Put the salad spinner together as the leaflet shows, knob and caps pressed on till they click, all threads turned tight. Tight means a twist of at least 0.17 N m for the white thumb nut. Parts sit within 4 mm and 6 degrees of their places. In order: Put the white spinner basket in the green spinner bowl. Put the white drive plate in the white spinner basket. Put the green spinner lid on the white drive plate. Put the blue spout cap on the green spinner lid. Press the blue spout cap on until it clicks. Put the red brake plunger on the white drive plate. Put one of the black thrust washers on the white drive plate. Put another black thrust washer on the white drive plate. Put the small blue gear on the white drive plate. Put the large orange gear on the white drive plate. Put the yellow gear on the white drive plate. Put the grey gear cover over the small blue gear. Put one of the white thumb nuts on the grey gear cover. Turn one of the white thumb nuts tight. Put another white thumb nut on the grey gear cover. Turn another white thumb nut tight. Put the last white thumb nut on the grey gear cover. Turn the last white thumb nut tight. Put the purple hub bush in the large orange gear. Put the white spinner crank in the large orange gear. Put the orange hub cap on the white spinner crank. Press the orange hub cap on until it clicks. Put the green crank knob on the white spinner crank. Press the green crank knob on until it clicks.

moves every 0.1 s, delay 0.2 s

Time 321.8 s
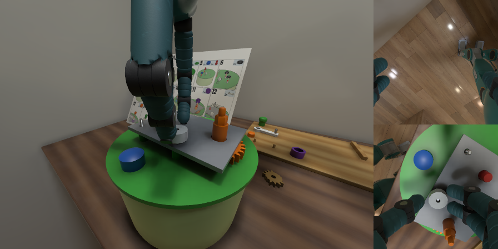C524 R496510281500600500475500597026t500478645i512521647m488521647e567453302 L390477232500600500597500523113t500565646i512436647m488436647e380437160 E486524

R500500501501443500500
R500501501500444500500
R500500501500444500500e500505500
R501500500500444500500
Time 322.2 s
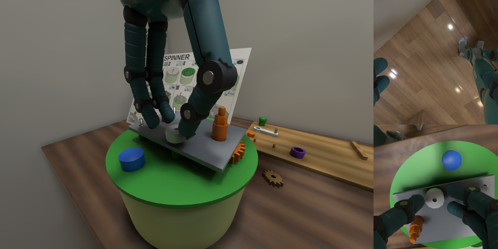C524 R496510282500600500410500544026t500478645i512521647m488521647e567456303 L390477232500600501597500523113t500565646i512436647m488436647e380437160 E486524

R500500500501443500500
R500501501500443500500
R500500501500444501500
R500500501500444501500e500503500
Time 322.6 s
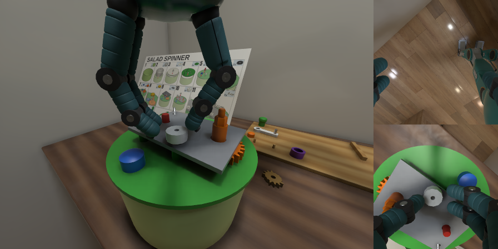C524 R496511282500600500408500461026t500478645i512521647m488521647e567460303 L390478232500600500597500523113t500565646i512436647m488436647e380437160 E486524

R499500500501443500500
R499500500501444500500
R499500500500444500500
R500500500500444500500
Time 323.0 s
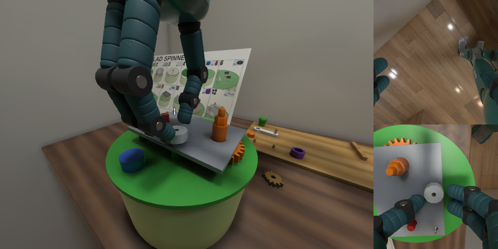C524 R496511282500600500469500405026t500478645i512521647m488521647e567462303 L390478232500600501597500523113t500565646i512436647m488436647e380437160 E486524

R499500500500443501500
R499500500500443501500
R500500500501444500500e499502500
R501500500501444500500
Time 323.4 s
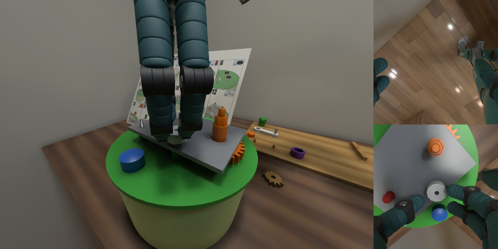C524 R496511282500600500543500410026t500478645i512521647m488521647e566465303 L390478232500600500597500523113t500565646i512436647m488436647e380437160 E486524

R501500500501443500500
R502500500500443501500
R503500500500448501500
R502500500500468500500
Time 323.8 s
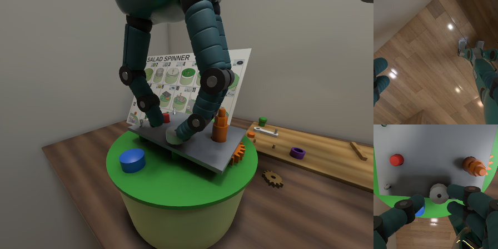C524 R496511282500600500597500474026t500478645i512521647m488521647e566467303 L390478232500600500597500523113t500565646i512436647m488436647e380437160 E486524

R500500500500489500500
R500500500500498500500
R500500500
R500501500
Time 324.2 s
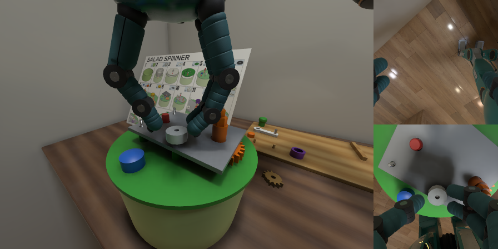C524 R497511282500600500600500503026t500478645i512521647m488521647e567468303 L390478232500600500597500523113t500565646i512436647m488436647e380437160 E486524

R500507500
R500512500t500504500i500496500m500495500
R500509500t500505500i500495500m500494500
Rt500505500i500495500m500494500
Ri500498500m500499500
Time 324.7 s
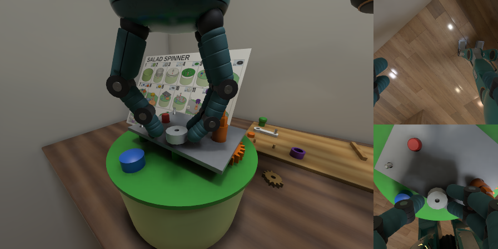C524 R497514282500600500600500503022t500480645i512519647m488519647e567470303 L390478232500600500597500523113t500565646i512436647m488436647e379437160 E486524

Rt500504498i500497499m500496498
Rt500509496i500494497m500492496
R500500500500504500500t500512495i500491497m500489496
R500500500500525500500i500492497
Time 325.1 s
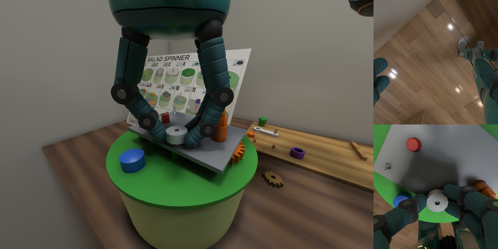C524 R497514282500600500600500503018t500482645i512516647m488517647e567470303 L390478232500600500597500523113t500565646i512436647m488436647e380437160 E486524

R500500500500547500500t500508498i500495499m500492498
R501499500500557499500e501493500
R501500501500558499500t500508497
R500500501500558500500t500510496i500494498m500491497
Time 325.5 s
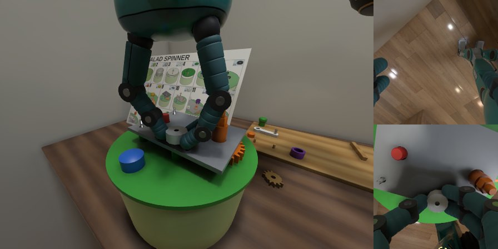C524 R497514282500600500584500446016t500483645i512515646m488517647e567468303 L390478232500600500597500523113t500565646i512436647m488436647e379437160 E486524

R500500501499559500500t500511495i500493497m500489496
R501500500499559500500t500511495i500492497
R501500500500559499500
R501500500500559499500
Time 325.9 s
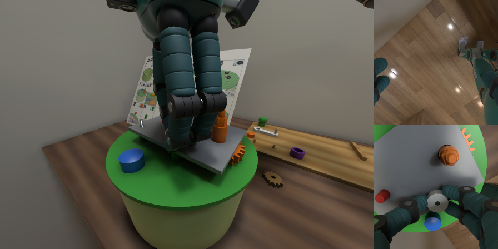C524 R497514283500600500522500402015t500484645i512515646m488517647e568467303 L390478232500600500597500523113t500565646i512436647m488436647e379438160 E486524

R501500500500559500500
R501500500500559500500e502493500
R500500499499559500500
R500500499499559500500
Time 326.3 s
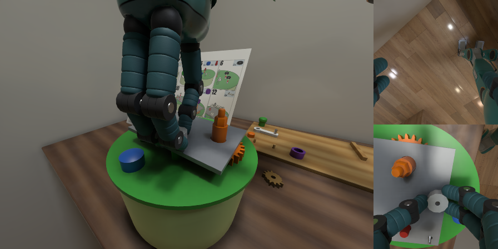C524 R498514282500600501429500429015t500484645i512515646m488517647e568465303 L390478232500600500597500523113t500565646i512436647m488436647e379437160 E486524

R501500500500559499500i500494498m500485495
R501500502500559499500t500510496i500496498m500484495
R502500502500559499500
R502501501500560499500t500504499
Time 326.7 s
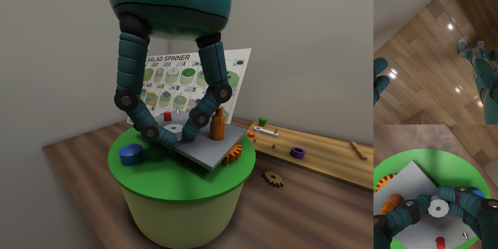C524 R497514282499600500400499510007t500490642i512508644m488521648e569463303 L390478232500600501597500523113t500565646i512436647m488436647e380437160 E486524

R501501500500560499500t500503500i500498500m500489496
R501500501500559499500m500495499
R500499501500559500500t500491505i500506504m500507504e501491499
R500500500499559500500m500509503
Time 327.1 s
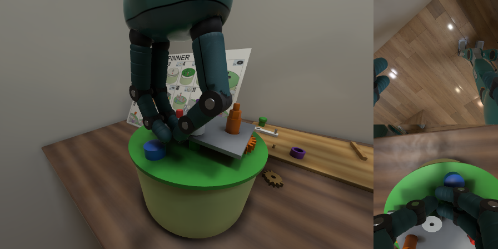C524 R497514282500600500446500584000t500495641i512507643m488507644e568461303 L390478232500600501597500523113t500565646i512436647m488436647e380437160 E486524

R501501499499545499500m500508502
R502502499500521499500t500497501
Ri500501500m500503501
hold
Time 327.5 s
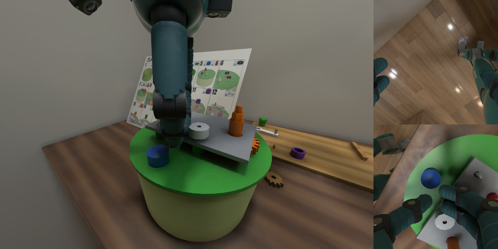C524 R497514282500600501506499600011t500486646i512513647m488514646e568459303 L390478232500600500597500523113t500565646i512436647m488436647e380437160 E486524

R501500500500500500500
hold
Rm500502501
hold
Rm500501501
Rt500497500i500503500m500503501
R500496500t500492500i500508500m500510501
R499490499499499499500m500511501
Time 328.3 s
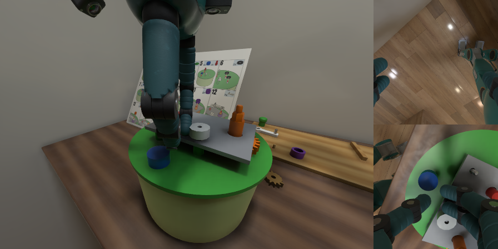C524 R497514282500600501507499600012t500485646i512514647m488515647e568459303 L390478232500600500597500523113t500565646i512436647m488436647e380437160 E486524

R499487499m500510500
R499487500499498500500m500503499
R500491501500481500500m500498499
R501497500500458501500m500496499
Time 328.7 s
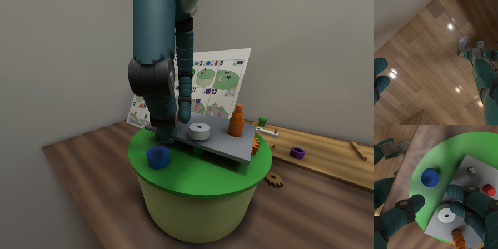C524 R496509282500600500505500600028t500478646i512521647m488525647e567456302 L390478232500600501597500523113t500565646i512436647m488436647e380437160 E486524

R503500500500446501500
R504500501500444500500
R505500502500444500500
R506501503500443501500
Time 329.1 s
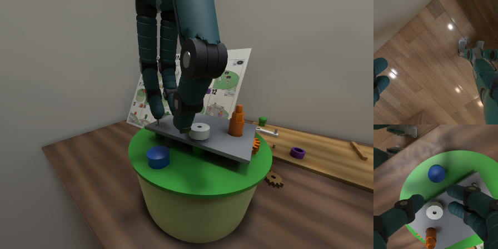C524 R497508282500600500437500578026t500478646i512521647m488522646e568459303 L390478232500600500597500523113t500565646i512436647m488436647e380437160 E486524

R507500503500443501500e508504500
R507500503500443501500
R506500503501444501500
R506500503501444500500
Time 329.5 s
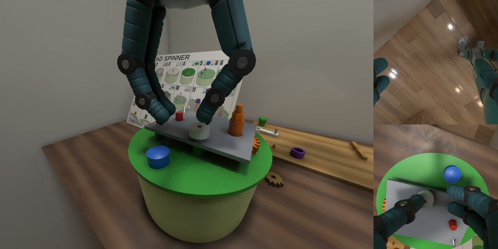C524 R500508283500600499400500503026t500478646i512521647m488522646e571461303 L390478232500600500597500523113t500565646i512436647m488436647e380437160 E486524

R506500503500443500500e505502499
R505500502500443500500e507492498
R503500502500444501500e505494499
R501500501500444501500
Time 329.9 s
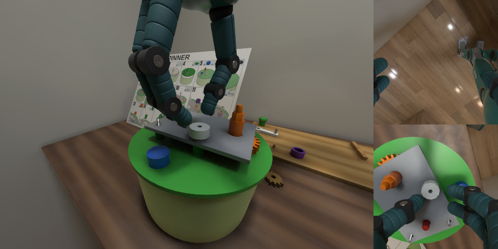C524 R503508284500600500433500426026t500478646i512521647m488522646e574462302 L390478232500600501597500523113t500565646i512436647m488436647e380437160 E486524

R501501501500443500500
R500499500501443501500
R499501500500444501500e500498499
R499503499500443500500e501492499
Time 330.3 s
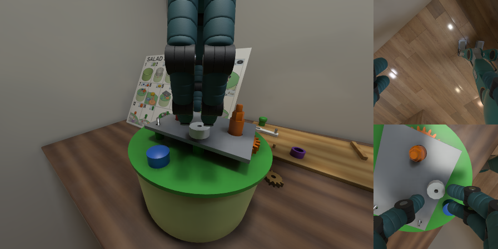C524 R503508284500600499523500403026t500478646i512521647m488522646e574464302 L390477232500600500597500523113t500565646i512436647m488436647e380437160 E486524

R500504500501443501500
R502505500500444501500
R503504500500444500500e502506500
R502503501501445501500e502504500
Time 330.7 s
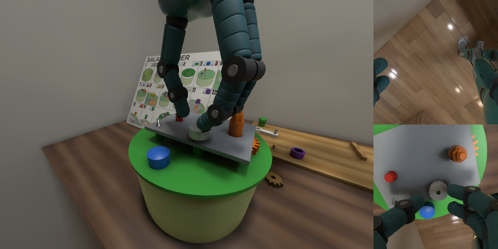C524 R503510284500600499583499444026t500478646i512521647m488522646e574464302 L390478232500600500597500523113t500565646i512436647m488436647e380438160 E486524

R501502500500463501500
R501501500500485500500
R500500500
hold
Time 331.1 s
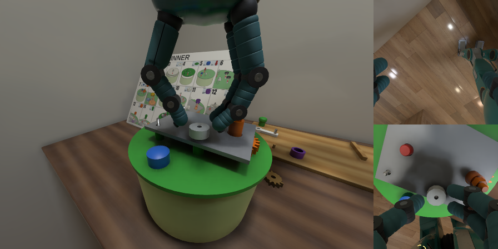C524 R504510285500600500600500497026t500478646i512521647m488522646e575466302 L390478232500600501597500523113t500565646i512436647m488436647e380437160 E486524

hold
R500500500
R500502500
R500508500
R500511499t500505500i500495500m500495500
R500507499
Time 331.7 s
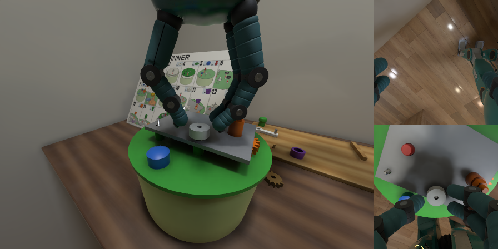C524 R504511285500600500600500496026t500478646i512521647m488522646e575467302 L390478232500600501597500523113t500565646i512436647m488436647e380437160 E486524

Rt500505500i500495500
Rt500500499i500496500m500495500
Rt500504498i500497499m500498499
Rt500509497i500495498m500495498
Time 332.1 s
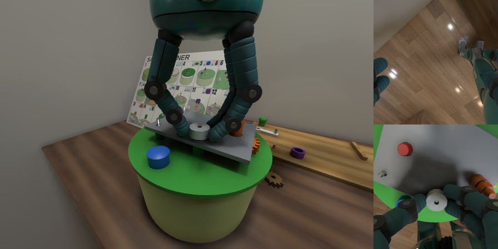C524 R504514284500600500600500496018t500481645i512515647m488516647e575468302 L390478232500600500597500523113t500565646i512436647m488436647e380437160 E486524

Rt500514495i500492497m500492497
Ri500492497m500492497
R500500500500506500500t500513495m500491497
R501500500500519500500i500492497
R501500500500530500500
R501500501500534500500
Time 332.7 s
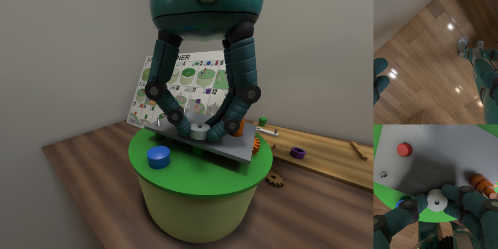C524 R504514284500600500599500483015t500483645i512514646m488516646e575468302 L390478232500600500597500523113t500565646i512436647m488436647e380437160 E486524

R501499500500529500500
R501499500500515500500
hold
hold
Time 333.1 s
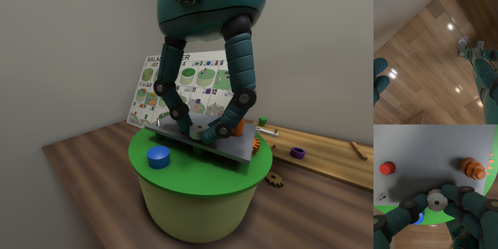C524 R504514284500600500585500448015t500483645i512514646m488516646e575467302 L390478232500600500597500523113t500565646i512436647m488436647e380437160 E486524

R501500500499525499500t500515494i500490496m500490496
R501500501499550499500t500518492i500488495m500487495
R501500501500558499500i500488495
R501499500500559499500t500518492i500487495
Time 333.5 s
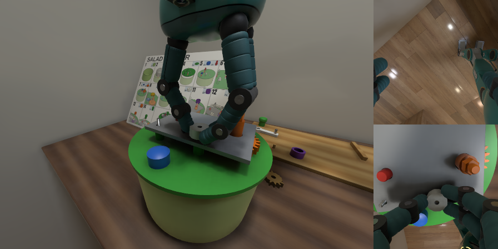C524 R504514285500600499568499427014t500483645i512514646m488515646e575467302 L390478232500600501597500523113t500565646i512436647m488436647e380437160 E486524

R501499500500558500500
R501500500500558500500e502492499
R501500500500559499500
R500499500499559499500
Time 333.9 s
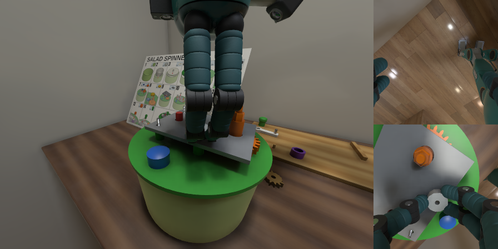C524 R504514285500600500475500403014t500484645i512514646m488516646e576464302 L390478232500600500597500523113t500565646i512436647m488436647e380437160 E486524

R500500500499559500500
R500500499500559500500
R500499499500559499500
R500499499499559499500
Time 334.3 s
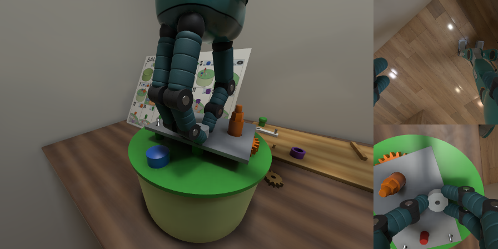C524 R504514285500600500409500459014t500484645i512514646m488516646e576462302 L390478232500600500597500523113t500565646i512436647m488436647e380437160 E486524

R500500500500559500500
R500500500500559499500e501491499
R500500499499558499500t500516493i500487495
R499500500500559500500
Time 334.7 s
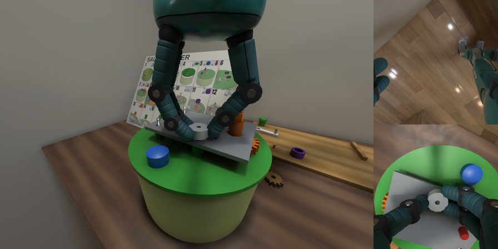C524 R504514284500600500411500545014t500484645i512514646m488516646e576460301 L390478232500600501597500523113t500565646i512436647m488436647e380437160 E486524

R500500500500559499500
R500500500500559499500
R499501500500559500500
R499501500500559500500
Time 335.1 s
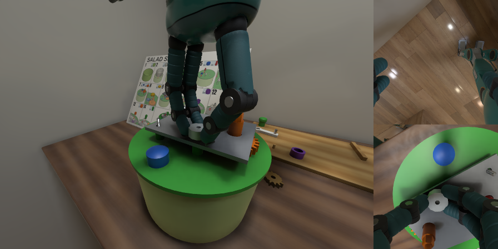C524 R504514284500600500469500595014t500484645i512514646m488515646e576457301 L390478232500600500597500523113t500565646i512436647m488436647e380438160 E486524

R499502500499558499500
R499502501499555499500e499493499
R500502500500541500500
R500502500500525500500
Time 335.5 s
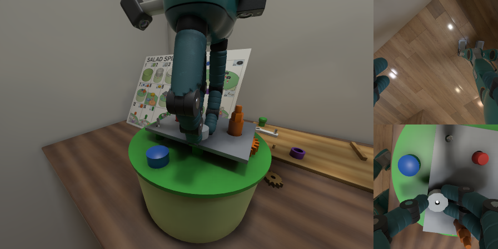C524 R504514284500600500562500579013t500484645i512514646m488515646e576455301 L390478232500600500597500523113t500565646i512436647m488436647e379438160 E486524

R500502500500512500500
hold
hold
Rt500513495i500490496m500490496
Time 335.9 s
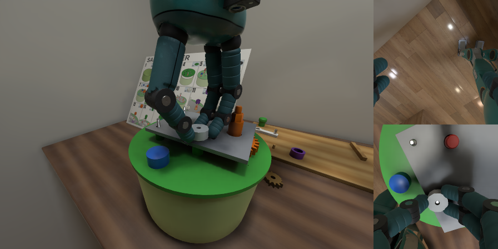C524 R503515284500600500579500562013t500484645i512514646m488515646e576454301 L390478232500600500597500523113t500565646i512436647m488436647e379438160 E486524

Rt500504499i500497499m500497499
Rt500499500i500501500m500501500
Rt500498500i500502500m500502500
Rt500497500i500503500m500503500
Ri500503500
Rm500502500
Ri500503500m500502500
R501500500i500503501
R501493500m500502501
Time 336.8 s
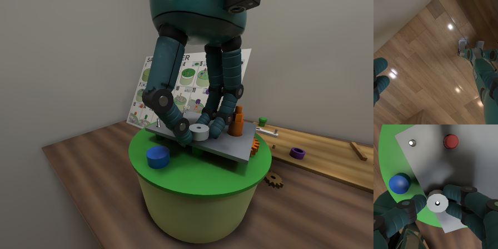C524 R503515284500600500578500562021t500480645i512517645m488519645e576454301 L390478232500600501597500523113t500565646i512436647m488436647e379438160 E486524

R500486500499496500500
R497489500500475500500t500499500m500500501
R496496499500453500500i500501500
R499500499500443501500t500498500m500499500
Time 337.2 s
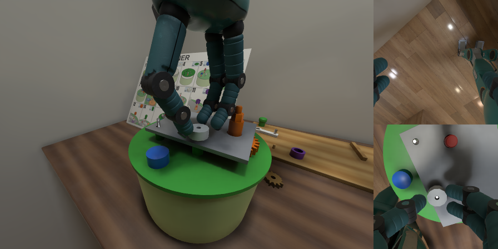C524 R503511284500600500567500574023t500480645i512519646m488521646e575453301 L390478232500600501597500523113t500565646i512436647m488436647e379438160 E486524

R502500500500442501500i500501500m500501500
R503500501500442501500m500501500
R503500501500445501500e502504501
R502500500500466500500
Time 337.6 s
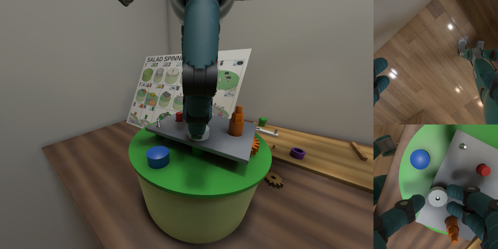C524 R503511284500600500487500599025t500478645i512520646m488521647e576457301 L390478232500600501597500523113t500565646i512436647m488436647e379438160 E486524

R501500500500488500500
hold
hold
R500507500
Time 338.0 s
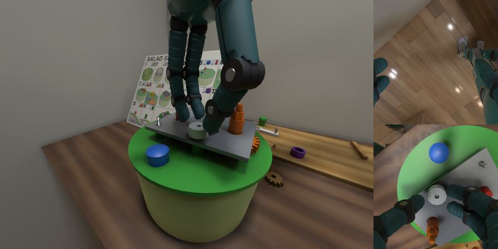C524 R504510284500600500457500590025t500478645i512520647m488521647e576456301 L390477232500600501597500523113t500565646i512436647m488436647e380437160 E486524

R500513501t500504500i500496500m500496500
R500509501i500495500m500495500
R500503500t500504500i500495500m500495500
Rt500501500i500499500m500499500
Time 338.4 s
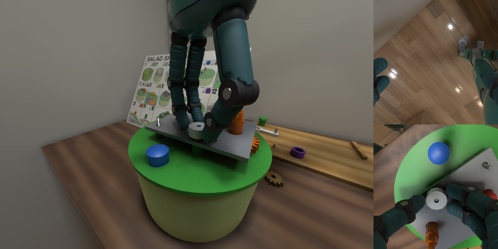C524 R504514284500600499457501590019t500481645i512517647m488517647e576458302 L390477232500600500597500523113t500565646i512436647m488436647e380437160 E486524

Rt500507497i500495498m500496498
Rt500512495i500491496m500492496
R500500500500502500500t500509496i500493497m500494497
R499501500501512500500t500510496i500492497m500494498
R499502500501523500500t500511496i500491497m500493498
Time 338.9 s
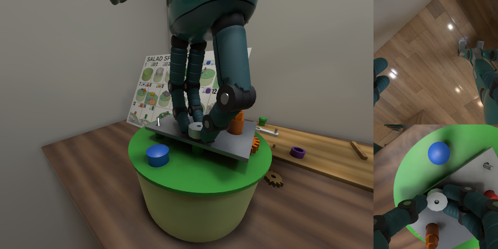C524 R504514284500600499458501591015t500483644i512516646m488515645e576458302 L390477232500600500597500523113t500565646i512436647m488436647e380437160 E486524

R499502500500527499500
R499502500499528499500t500513495i500490496m500491497
R498502500500529500500t500514495i500488496m500490497
R498501500500527500500t500516493i500487495m500488495
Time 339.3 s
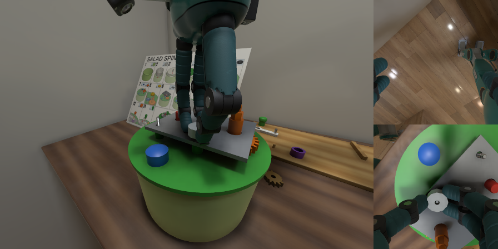C524 R504514284500600500489500599014t500484644i512516646m488515645e575458302 L390477232500600501597500523113t500565646i512436647m488436647e380437160 E486524

R499501500500516500500m500488496
R499502500500506500500
hold
R500501500
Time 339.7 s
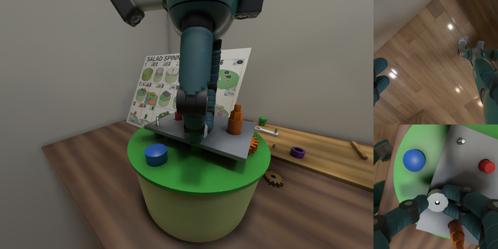C524 R503514284500600500520500598014t500484644i512515645m488514645e575457302 L390477232500600500597500523113t500565646i512436647m488436647e380437160 E486524

R500501500500501500500
R499501500500508500500
R499501500499516500500
R499501500499520500500
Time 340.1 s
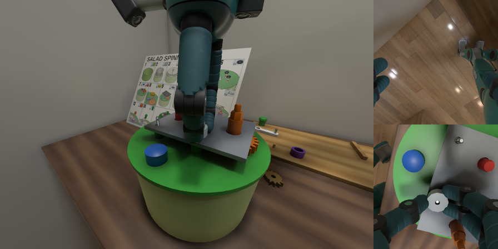C524 R503514284500600500523499597014t500484644i512515645m488514646e575457302 L390477232500600500597500523113t500565646i512436647m488436647e380437160 E486524

R500502500500520500500
R500502500500512500500
R500501500500504500500
hold
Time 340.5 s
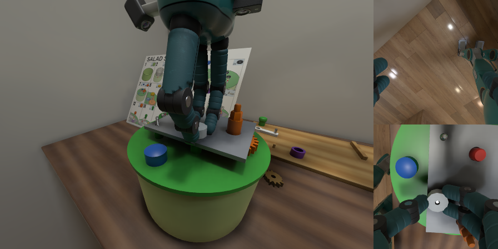C524 R503514284500600500548500587014t500484644i512515645m488514646e575456302 L390477232500600501597500523113t500565646i512436647m488436647e380437160 E486524

hold
R500501500500509500500
R500501500500518500500
R500501500499521500500
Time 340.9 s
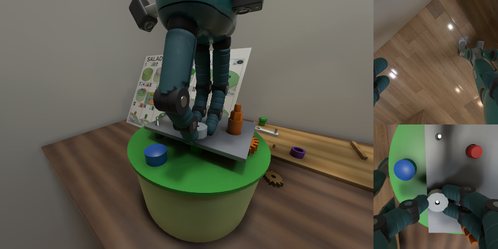C524 R503514284500600500554500584014t500484644i512515645m488514646e575456302 L390477232500600500597500523113t500565646i512436647m488436647e380437160 E486524

R500502501499519500500
R500502500500512500500
R500501500
hold
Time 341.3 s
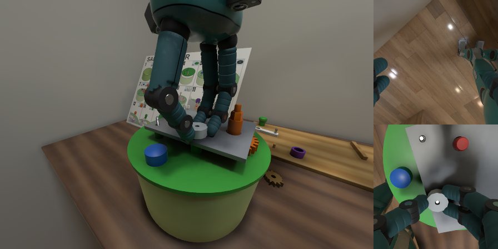C524 R503514284500600500573500568014t500484644i512515645m488515646e575456301 L390477232500600501597500523113t500565646i512436647m488436647e380437160 E486524

hold
Rt500508497i500494498m500494498
Rt500501500i500499500m500499500
Rt500499500i500501500m500501500
Rt500497500i500503500m500503500
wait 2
R500497500
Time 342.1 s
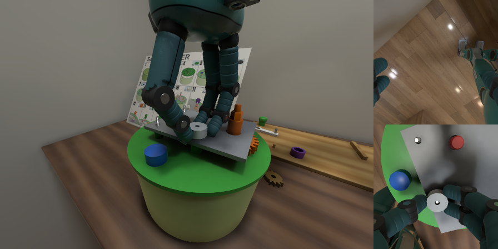C524 R503514284500600500574500567019t500481644i512518645m488517646e575456301 L390477232500600500597500523113t500565646i512436647m488436647e380437160 E486524

R500489500t500501500
R499486500500487500500
R497493499500463500500m500501500e496498499
R497499498500447500500t500498501i500501501m500502501e496503500
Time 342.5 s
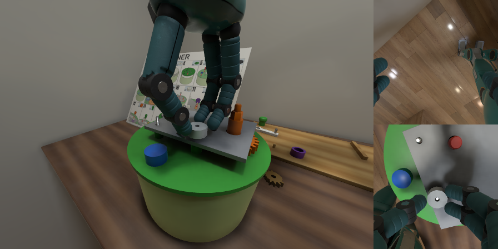C524 R503510284500600500569500573020t500481644i512519646m488518646e575454301 L390477232500600501597500523113t500565646i512436647m488436647e380437160 E486524

R500500500500442500500i500502501m500502501
R503501501500442500500t500497501m500502501
R504500501500441501500
R503500501500455501500i500501500
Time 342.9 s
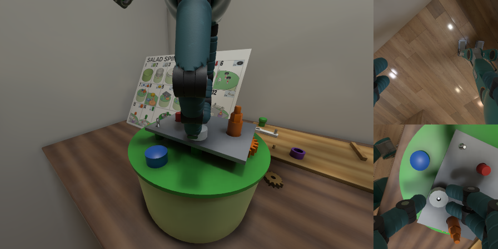C524 R503511284500600500480500598024t500479645i512520646m488520647e574457301 L390478232500600500597500523113t500565646i512436647m488436647e379438160 E486524

R501500501500479500500m500501500
hold
R500500500500499500500
hold
